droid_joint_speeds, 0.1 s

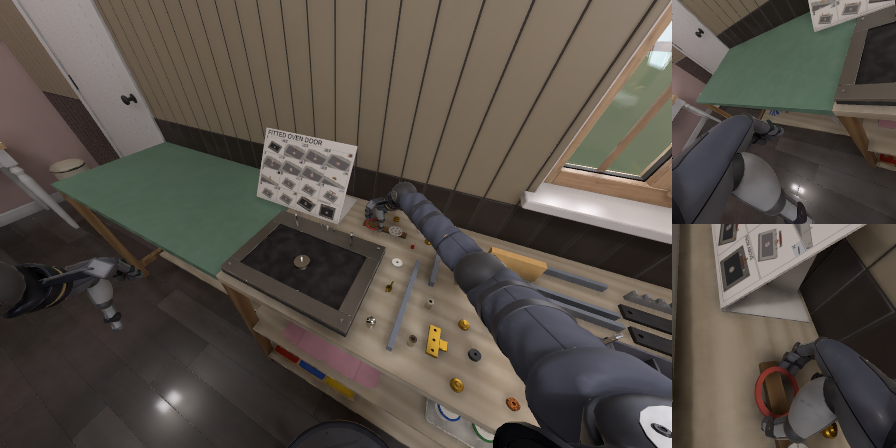R joints 57 23 -39 45 48 -54 -6, 744 -277 19, -1 0 -100, 98 22 -1, 60, tips 15 9 124, 24 84 125, 6 83 125, -10 40 63, -21 39 57. L joints 46 89 -47 132 59 -68 58, 440 361 185, 0 0 -100, -99 -15 0, 96, tips 15 12 123, 21 -106 124, 4 -106 125, -13 -107 122, -28 -104 102. Torso joints 661. Base. Head -10 42. Camera 132 -15 600, 73 -13 -67, -18 -98 0

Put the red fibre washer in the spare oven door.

[0.00, 0.00, 0.00, 0.00, 0.00, 0.00, 0.00, 0.53, 0.000, 0.000, 0.000, 0.002, -0.011, -0.002, 0.000, 0.000, 0.000, 0.000, -0.001, -0.010, 0.000, 0.000, 0.000, 0.00, 0.00, 0.00, 0.00, 0.00, 0.00, 0.00, 0.00, 0.000, 0.000, 0.000, 0.000, 0.000, 0.000, 0.000, 0.000, 0.000, 0.000, 0.000, 0.000, 0.000, 0.000, 0.000, 0.000, 0.000, 0.000, 0.00, 0.00, 0.00]
